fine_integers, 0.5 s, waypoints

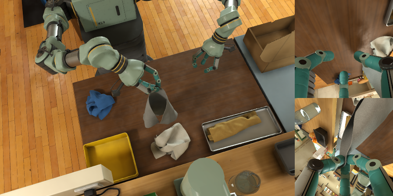R 616 97 1180, 35 61 -71, -94 24 -25, 0, tips 0 -6 145, 7 7 146, -5 6 145. L 478 347 989, 14 -40 -91, 94 34 0, 44, tips 0 30 146, 26 -15 147, -26 -15 146. Base. Camera 1003 17 1953, -42 5 -91, 27 96 -7
61610,9744,118039,-15544,18088,3338,24,0,-577,14513,749,750,14628,-509,616,14515,47847,34709,98875,15810,22650,-3543,4359,0,2989,14641,2554,-1482,14677,-2601,-1488,14644,0,0,0

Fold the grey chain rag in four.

62785,9872,116541,-15524,18078,3312,0,0,439,13920,267,90,14242,-187,101,14260,47847,34706,98877,15658,22707,-3610,4372,0,2953,14644,2558,-1495,14672,-2640,-1543,14639,-6,-18,2
